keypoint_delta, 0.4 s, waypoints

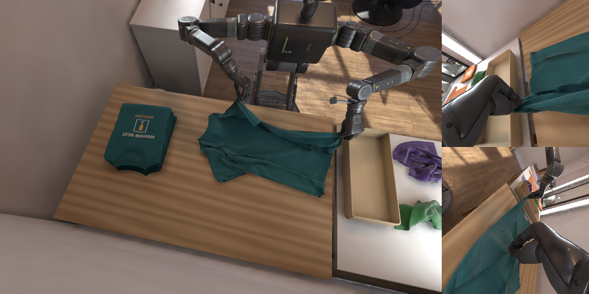R 81 881 643, -8 92 -39, 98 -1 -22, 0, tips 13 44 124, 22 49 125, 7 53 127, -13 47 122, -28 49 109. L 546 943 471, 1 100 0, -12 0 99, 0, tips 12 -50 122, 22 -47 124, 1 -51 127, -13 -47 122, -28 -49 110. Base. Camera 1070, -1 92 40, 100 1 0

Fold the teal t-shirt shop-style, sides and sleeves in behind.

R504502516500504512499504510t506535480i497479489m498486492r500500500l500500500 L503507514502500501500500501t508470482i497519490m503512493l500500500 B500500500
